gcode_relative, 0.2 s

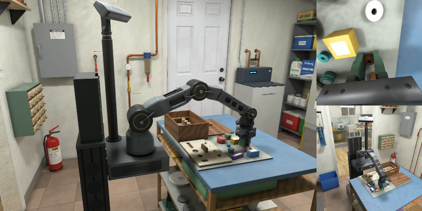R 658 -12 25, 1 0 -100, 100 1 1, 20. Base. Camera -107 -965 561, 25 93 -26, 96 -26 -1

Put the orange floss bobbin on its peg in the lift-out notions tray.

G91 G1 X-5.0 Y-0.7 Z9.8 A0.0 B0.0 C0.0 S0.0
